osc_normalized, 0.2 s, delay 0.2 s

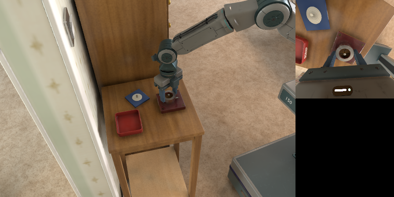R 617 -269 52, 0 0 -100, -95 -32 0, 57. Camera 938 481 889, -20 -66 -72, -93 36 -7

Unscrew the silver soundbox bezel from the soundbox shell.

[-0.003, -0.002, 0.000, 0.000, 0.002, 0.651, 0.16]
